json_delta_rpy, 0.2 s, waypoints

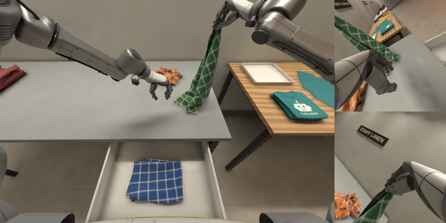R 780 -222 1196, 55 33 -77, 66 39 64, 0, tips 18 45 135, 25 56 136, 6 54 136, -11 51 131. L 620 29 922, 0 -3 -100, -22 98 -3, 39, tips 14 -23 134, 25 -78 135, 6 -78 135, -11 -79 131. Base. Head 0 49. Camera 135 -1 1364, 66 0 -75, 0 -100 0

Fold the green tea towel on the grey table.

{"right": {"position": {"x": 0.1, "y": 0.2, "z": 0.0}, "thumb": {"thumb_x": 1.9, "thumb_y": 18.6, "thumb_z": -6.0}, "index": {"index_x": -2.0, "index_y": -9.6, "index_z": -3.8}, "middle": {"middle_x": -0.5, "middle_y": -7.2, "middle_z": -3.6}, "ring": {"ring_x": 0.0, "ring_y": 0.2, "ring_z": 0.0}}, "left": {"position": {"x": 1.2, "y": -38.9, "z": -9.0}, "rotation": {"roll": 0.0, "pitch": -0.1, "yaw": -0.6}, "thumb": {"thumb_x": -0.5, "thumb_y": -0.1, "thumb_z": -0.1}, "middle": {"middle_x": 0.0, "middle_y": 0.1, "middle_z": 0.0}, "ring": {"ring_x": 0.0, "ring_y": 0.1, "ring_z": 0.0}}, "head": {"pan": 0.1, "tilt": 0.0}}
